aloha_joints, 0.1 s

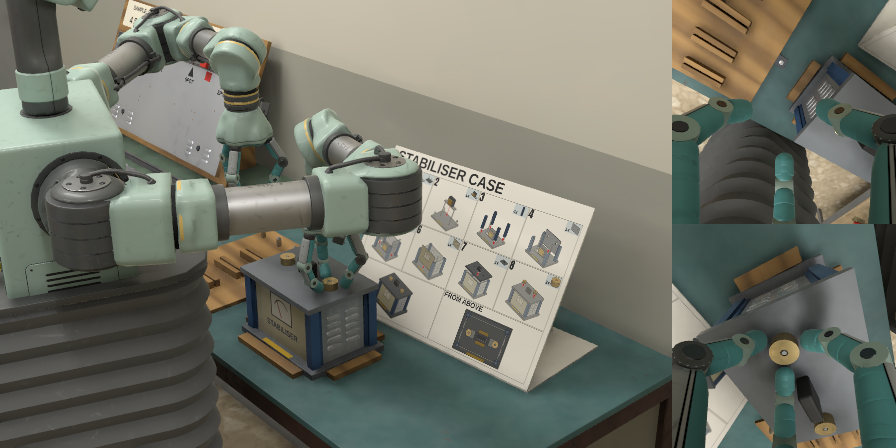R joints 89 13 -94 106 -125 105 97, 425 12 141, 1 0 -100, -80 60 -1, 33, tips 0 -25 146, 21 12 147, -21 13 146. L joints 100 54 -88 134 -117 114 34, 356 227 228, 1 0 -100, 99 -16 1, 59, tips 0 38 147, 32 -19 146, -33 -18 147. Torso joints 379. Base. Camera -61 -1397 909, 30 86 -41, 94 -35 -3
[1.742, 0.937, -1.532, 2.346, -2.047, 1.994, 0.596, 0.42, 0.000, 0.038, 0.147, 0.032, -0.019, 0.146, -0.033, -0.018, 0.147, 1.559, 0.222, -1.633, 1.843, -2.186, 1.832, 1.694, 0.23, 0.000, -0.025, 0.146, 0.021, 0.012, 0.147, -0.021, 0.013, 0.146, 0.379, 0.000, 0.000, 0.000]

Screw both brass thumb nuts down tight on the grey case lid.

[1.765, 1.011, -1.530, 2.360, -2.033, 2.014, 0.567, 0.42, 0.000, 0.039, 0.147, 0.032, -0.019, 0.147, -0.034, -0.018, 0.147, 1.559, 0.225, -1.633, 1.843, -2.185, 1.830, 1.691, 0.23, 0.000, -0.024, 0.146, 0.021, 0.012, 0.147, -0.020, 0.013, 0.146, 0.379, 0.000, 0.000, 0.000]
